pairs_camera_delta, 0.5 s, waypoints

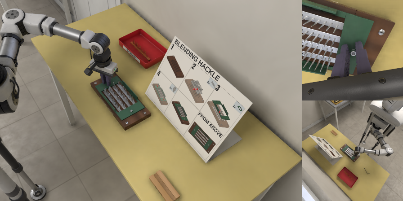R -201 -84 1311, 0 62 78, -90 -33 26, 13. Base. Camera 1008, 0 -63 -78

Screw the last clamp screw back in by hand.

position x=-1 y=-10 z=+8 rotation rx=-0.1 ry=-0.3 rz=+0.2 | base forward=+0 left=+0 turn_left=+0.0
